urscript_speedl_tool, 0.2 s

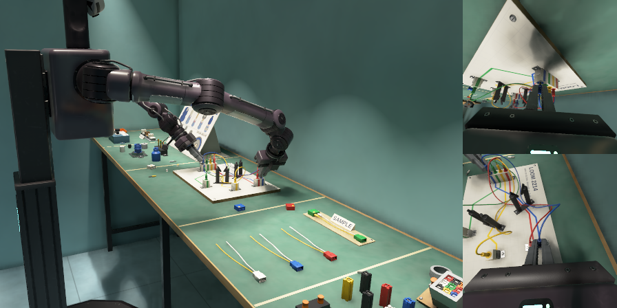R 131 461 1484, -25 78 57, 92 1 38, 7. L -125 460 1673, 68 70 -19, 27 0 96, 7. Base. Camera 526, 0 25 97, 100 -2 0

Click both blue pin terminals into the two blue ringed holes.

speedl(in_tool([-0.016, -0.002, 0.025, -0.01, -0.11, 0.00]), a=5) # right
rq_move(255) # right
speedl(in_tool([0.025, -0.001, 0.024, 0.00, 0.00, 0.00]), a=5) # left
rq_move(255) # left
set_base([0.000, 0.000, 0.00])
